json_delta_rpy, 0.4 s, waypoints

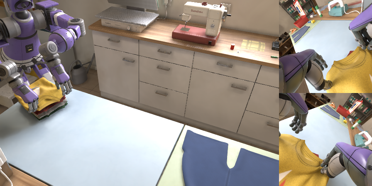R 608 -250 81, -12 -1 -99, 97 22 -12, 0, tips 15 35 124, 22 49 125, 3 49 126, -12 47 122. L 594 -88 96, -15 -2 -99, -99 -2 15, 42, tips 15 -18 124, 21 -75 125, 4 -75 125, -12 -76 122. Base. Camera 1596 -506 850, -56 56 -61, 71 70 0

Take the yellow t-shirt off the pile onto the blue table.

{"right": {"position": {"x": 0.1, "y": -0.4, "z": -2.8}, "rotation": {"roll": -0.1, "pitch": 0.0, "yaw": 0.0}, "thumb": {"thumb_x": 5.8, "thumb_y": 39.6, "thumb_z": -20.1}, "index": {"index_x": -3.9, "index_y": -23.1, "index_z": -12.5}, "middle": {"middle_x": 2.2, "middle_y": -13.3, "middle_z": -7.8}, "ring": {"ring_x": 0.0, "ring_y": 0.1, "ring_z": 0.0}}, "left": {"position": {"x": 0.5, "y": 0.5, "z": -11.6}, "thumb": {"thumb_x": 0.2, "thumb_y": -0.7, "thumb_z": 0.5}, "index": {"index_x": 0.0, "index_y": 0.1, "index_z": -0.1}, "middle": {"middle_x": 0.0, "middle_y": -0.1, "middle_z": 0.0}, "ring": {"ring_x": -0.4, "ring_y": 0.0, "ring_z": -0.4}}, "base": {"forward": 0.0, "left": -0.1, "turn_left": 0.0}}
